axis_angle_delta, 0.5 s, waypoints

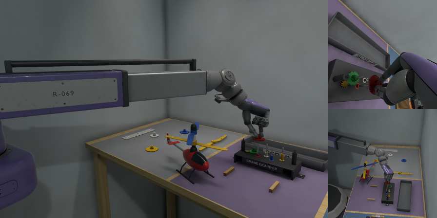R 747 -446 120, -23 -28 -93, 76 -65 0, 0, tips 15 39 122, 16 61 122, 7 33 73, -8 29 66, -17 31 58. Base. Camera -100 -628 399, 80 56 -22, 57 -82 -3

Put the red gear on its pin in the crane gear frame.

position: 0.0 0.0 -0.4; rotation: -0.72 -0.67 -0.15 0.3; thumb: 0.1 0.8 -0.3; index: 0.1 -0.7 -0.2; middle: 0.0 0.0 0.0; ring: 0.0 0.0 -0.1; little: 0.1 0.0 0.1
base: 0.0 0.0 0.0
